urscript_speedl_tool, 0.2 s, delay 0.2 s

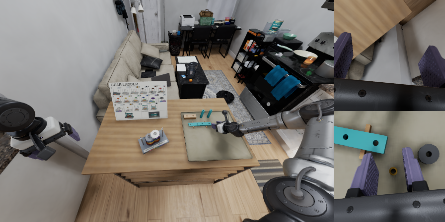R 364 702 454, -28 71 65, 92 0 39, 36. L -378 375 161, 0 100 0, -77 0 -64, 94. Base. Head -40 50. Camera 751, 0 77 64, 100 0 0

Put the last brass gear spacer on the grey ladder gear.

speedl(in_tool([-0.025, 0.000, 0.029, 0.00, 0.00, 0.00]), a=5) # right
rq_move(194) # right
speedl(in_tool([0.000, 0.000, 0.000, 0.00, 0.00, 0.00]), a=5) # left
rq_move(0) # left
set_base([0.000, 0.000, 0.00])
set_head([0.00, 0.00])
